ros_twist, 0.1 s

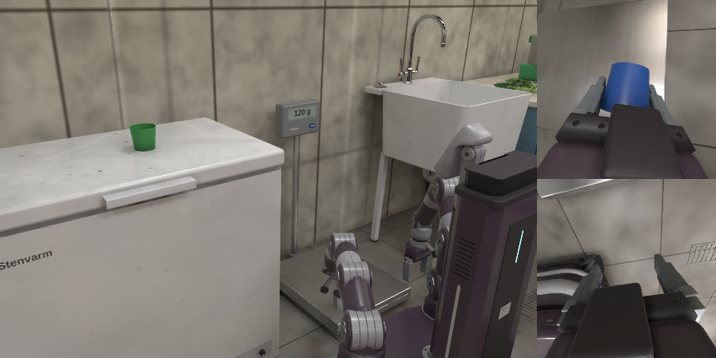R 288 -346 308, -1 1 -100, 0 -100 -1, 94. L 524 -234 184, 19 -68 -71, -95 4 -30, 70. Camera -623 989 1284, 76 -54 -36, -58 -82 0

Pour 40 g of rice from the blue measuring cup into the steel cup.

right_twist: {linear: {x: 0.000, y: 0.000, z: 0.000}, angular: {x: 0.00, y: 0.00, z: 0.00}}
right_gripper: {position: 0.094}
left_twist: {linear: {x: 0.001, y: -0.003, z: -0.005}, angular: {x: 0.16, y: -0.03, z: 0.00}}
left_gripper: {position: 0.061}
